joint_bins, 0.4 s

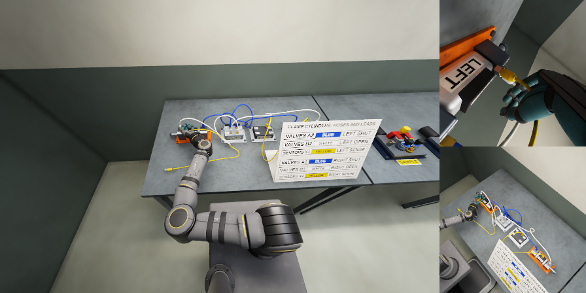R joints -91 98 -79 107 8 -49 4, 584 286 959, 98 -10 -20, 10 99 3, 5, tips 13 31 105, 20 50 106, 5 48 106. Torso joints 581. Base. Camera 13 156 1543, 59 -3 -81, -6 -100 0

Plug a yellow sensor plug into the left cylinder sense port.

110 69 140 151 82 149 168 0 128 133 127 128 121 127 128 122 127 128 128 128 128
